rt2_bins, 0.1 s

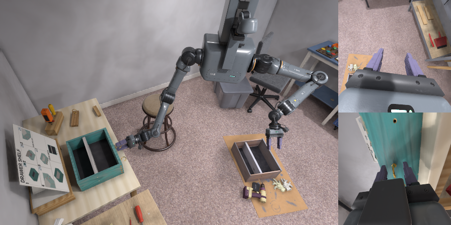R 477 -673 954, 57 -82 0, 0 0 -100, 47. L 451 362 1116, 63 13 -77, 21 -98 0, 60. Base. Camera 1296 -296 2222, -69 -3 -72, -10 99 5

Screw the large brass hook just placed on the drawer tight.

0 128 128 128 116 145 128 129 128 128 128 128 128 128 91 128 128 128
